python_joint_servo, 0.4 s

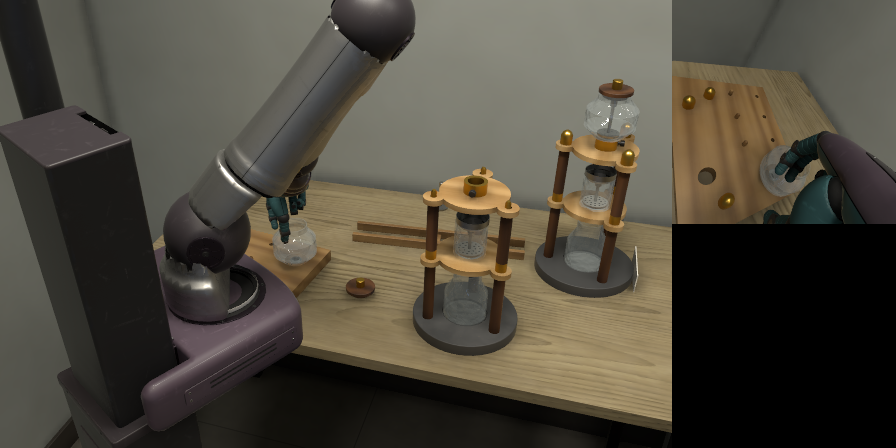R joints 36 40 65 138 60 -11 -110, 330 200 162, 0 -1 -100, 46 89 -1, 38, tips 15 21 124, 24 73 125, 7 74 126, -10 40 66, -21 39 60. Torso joints 672. Base. Camera -327 -701 848, 56 64 -52, 74 -68 -3
arm.servo_j([0.622, 0.703, 1.132, 2.411, 1.039, -0.186, -1.924])
arm.gripper.move(0.038)
arm.move_thumb(0.015, 0.021, 0.124)
arm.move_index(0.024, 0.073, 0.125)
arm.move_middle(0.007, 0.074, 0.126)
arm.move_ring(-0.010, 0.040, 0.066)
arm.move_little(-0.021, 0.039, 0.060)
torso.move(0.672)
base.move(0.000, 0.000, 0.000)

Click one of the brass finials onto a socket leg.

arm.servo_j([0.567, 1.115, 1.093, 2.458, 0.688, -0.580, -1.784])
arm.move_thumb(0.015, 0.020, 0.124)
arm.move_middle(0.007, 0.073, 0.125)
arm.move_ring(-0.010, 0.041, 0.066)
arm.move_little(-0.021, 0.039, 0.059)
